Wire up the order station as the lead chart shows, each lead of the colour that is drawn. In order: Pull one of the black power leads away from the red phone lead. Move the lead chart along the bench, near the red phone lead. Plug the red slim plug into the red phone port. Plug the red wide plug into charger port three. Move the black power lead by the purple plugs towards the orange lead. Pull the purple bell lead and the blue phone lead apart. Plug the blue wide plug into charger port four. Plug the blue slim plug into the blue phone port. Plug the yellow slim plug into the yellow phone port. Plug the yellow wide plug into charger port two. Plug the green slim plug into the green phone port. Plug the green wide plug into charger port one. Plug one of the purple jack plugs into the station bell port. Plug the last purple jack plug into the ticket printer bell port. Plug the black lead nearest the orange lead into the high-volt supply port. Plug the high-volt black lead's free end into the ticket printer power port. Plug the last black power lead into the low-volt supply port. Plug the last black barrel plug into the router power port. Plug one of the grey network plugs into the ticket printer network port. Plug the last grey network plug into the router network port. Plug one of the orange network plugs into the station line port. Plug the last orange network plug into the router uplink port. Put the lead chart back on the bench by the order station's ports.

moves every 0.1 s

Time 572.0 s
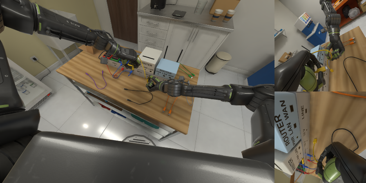C556 R516615354438500578500600500000t518538608i519551608m507545563r490543555l478542551e607566287 L492593356521597512402521500001t517466606i519444608m506455563r490458556l478459551e415510307 E507557

L497477500
L496476501
L496475501e495493493
L496475501e493495494
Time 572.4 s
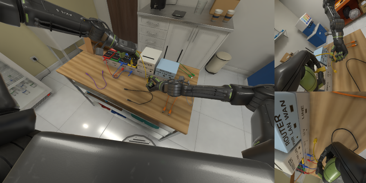C556 R516615354438500578500600500000t518538608i519551608m507545563r490543555l478542551e607566288 L490583357521597512402521500001t517466606i519444608m506455563r490458556l478459551e413506304 E507557

L497478501e494497495
L498484500e495500497
L499491499
hold
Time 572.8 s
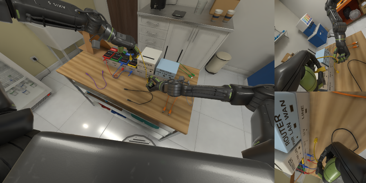C556 R516615354438500578500600500000t518538608i519551608m507545563r490543555l478542551e607566288 L490577357521597512402521500001t517466606i519444608m506455563r490458556l478459551e411505302 E507557

hold
L500499499
hold
L500499499500500499500
